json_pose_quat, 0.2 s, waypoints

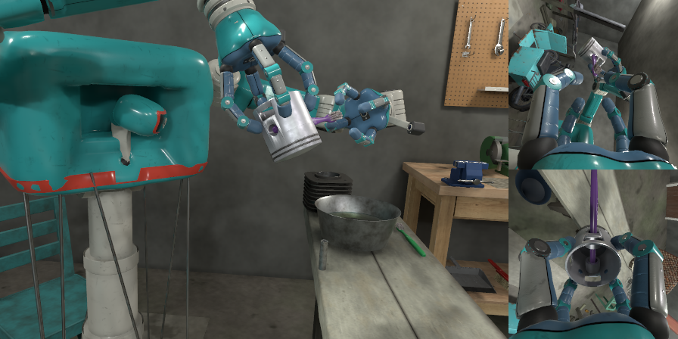R 551 19 298, 48 18 -86, 77 -55 32, 54, tips 0 -37 122, 37 0 123, 0 30 122, -30 0 122. L 510 214 287, 25 -97 -3, 84 21 50, 41, tips 0 28 123, 27 0 123, 0 -26 123, -27 0 123. Camera 888 -312 331, -74 64 -21, 65 76 4
{"right": {"position": [0.551, 0.019, 0.298], "rotation": [0.040, 0.839, 0.473, 0.265], "gripper": 0.054, "thumb": [0.000, -0.037, 0.122], "index": [0.037, 0.000, 0.123], "middle": [0.000, 0.030, 0.122], "ring": [-0.030, 0.000, 0.122]}, "left": {"position": [0.510, 0.214, 0.287], "rotation": [0.644, 0.570, 0.434, -0.268], "gripper": 0.041, "thumb": [0.000, 0.028, 0.123], "index": [0.027, 0.000, 0.123], "middle": [0.000, -0.026, 0.123], "ring": [-0.027, 0.000, 0.123]}}

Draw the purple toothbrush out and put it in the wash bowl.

{"right": {"rotation": [0.040, 0.839, 0.473, 0.266], "gripper": 0.039, "thumb": [0.000, 0.001, 0.103], "index": [-0.013, -0.005, 0.089], "middle": [0.007, -0.009, 0.099], "ring": [0.009, -0.007, 0.099]}, "left": {"position": [0.512, 0.206, 0.286], "gripper": 0.042, "index": [0.027, 0.000, 0.124], "middle": [0.000, -0.027, 0.123], "ring": [-0.028, 0.000, 0.123]}}
